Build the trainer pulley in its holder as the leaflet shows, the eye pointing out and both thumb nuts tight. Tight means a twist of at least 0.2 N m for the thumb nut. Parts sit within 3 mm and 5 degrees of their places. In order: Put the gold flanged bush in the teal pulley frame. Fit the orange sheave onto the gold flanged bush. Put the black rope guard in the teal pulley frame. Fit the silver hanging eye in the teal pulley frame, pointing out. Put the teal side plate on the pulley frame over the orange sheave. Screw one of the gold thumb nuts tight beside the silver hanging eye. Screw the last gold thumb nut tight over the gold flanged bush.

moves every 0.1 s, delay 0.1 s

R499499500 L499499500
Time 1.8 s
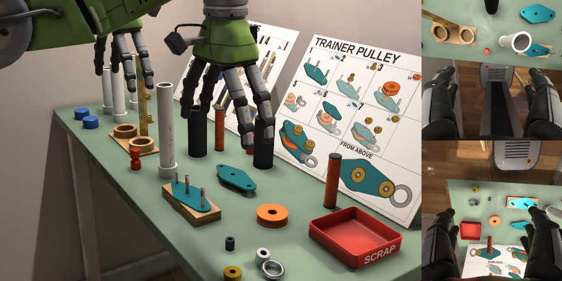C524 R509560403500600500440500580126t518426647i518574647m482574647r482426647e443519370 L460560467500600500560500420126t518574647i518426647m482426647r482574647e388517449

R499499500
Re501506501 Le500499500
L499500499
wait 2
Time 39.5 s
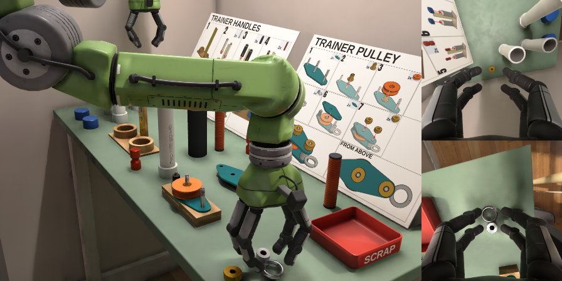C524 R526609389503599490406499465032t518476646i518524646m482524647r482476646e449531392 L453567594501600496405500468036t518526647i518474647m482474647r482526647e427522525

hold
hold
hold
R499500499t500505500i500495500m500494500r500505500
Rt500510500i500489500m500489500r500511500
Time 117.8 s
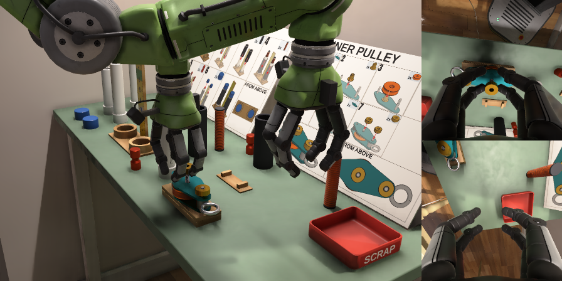C524 R539576404500600500592500539036t519474647i518526647m482526646r482474647e463526395 L489595435502600502439500579019t518517647i518483646m482481647r482519647e426536480

L499505501r500485495
L499506501m500515495
L499506500
L499504500
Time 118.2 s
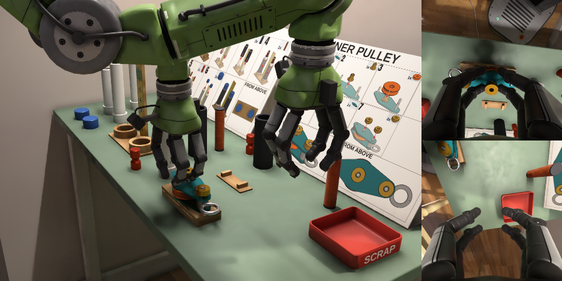C524 R539576404500600500592500539036t519474647i518526647m482526646r482474647e463526395 L489598435502600502439500579019t518517647i518483646m482481647r482519647e426536480

Lr500485494
Lr500484494
hold
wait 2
L499499504499524503500r500483494
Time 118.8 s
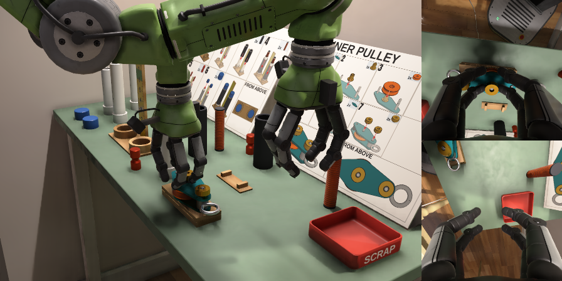C524 R539575404500600500592500539036t519474647i518526647m482526646r482474647e463526395 L489599435502600502439500579019t518517647i518483646m482482647r482519647e426536480

L498499508497548505500
L499499510497560507500m500515495
L501499510499561508500
L504498509502561508500
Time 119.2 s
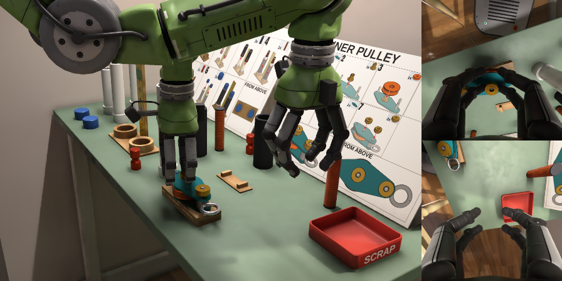C524 R539575404500600500592500539036t519474647i518526647m482526646r482474647e463526395 L488598437496600500488500599019t518517647i518483646m482482647r482519647e427536481

L505499507503561507500m500516494r500483493
L506499506503562504500
L506499505502562502500r500483493
L507499504501561500500r500483494
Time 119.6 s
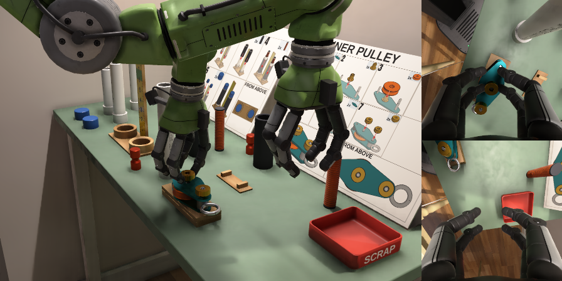C524 R539576404500600500592500539036t519474647i518526647m482526646r482474647e463526395 L490598441490599509567500574019t518517647i518483646m482481647r482518646e432533478

L507500502500561500500m500517494
L507500500500561499500
L507500499500561499500r500482494
L507500497500561499500m500517493
